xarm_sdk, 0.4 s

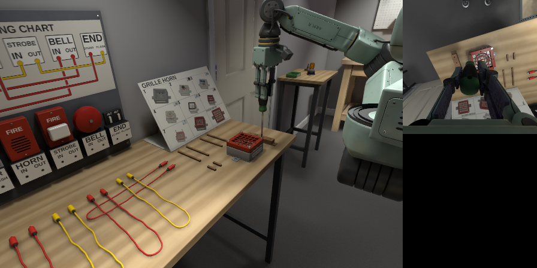R 601 -132 234, 0 0 -100, 8 100 0, 31. Base. Camera 131 483 449, 73 -52 -44, -60 -80 -6
arm.set_servo_cartesian([600.8, -131.7, 234.3, 179.7, 0.0, 175.6])
arm.set_gripper_position(219)
base.move(0.0, 0.0, 0.0)

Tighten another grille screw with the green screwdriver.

arm.set_servo_cartesian([600.0, -129.7, 232.3, 179.9, -0.2, 133.2])
arm.set_gripper_position(155)
